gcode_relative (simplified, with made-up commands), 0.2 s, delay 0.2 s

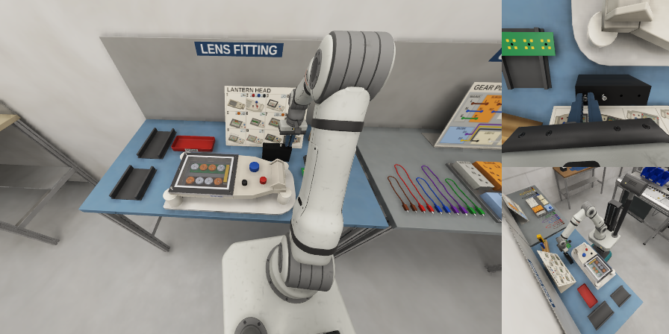R 556 -121 93, 1 1 -100, 11 99 1, 8. Base. Head -8 51. Camera -1 139 641, 62 -9 -78, -14 -99 0

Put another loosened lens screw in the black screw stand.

G91 G1 X0.0 Y0.1 Z-0.3 A-0.5 B0.1 C0.0 S23.0
